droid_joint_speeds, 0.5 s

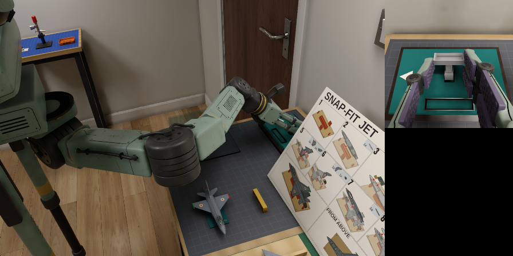R joints 57 103 -98 107 -129 55 75, 896 -49 67, 77 -7 -64, -10 -100 -1, 41. Torso joints 596. Base. Camera 338 -758 715, 24 76 -60, 93 -37 -9

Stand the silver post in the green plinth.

[0.01, -0.01, -0.04, 0.05, -0.06, 0.00, 0.08, 0.68, 0.000, 0.000, 0.000, 0.000]
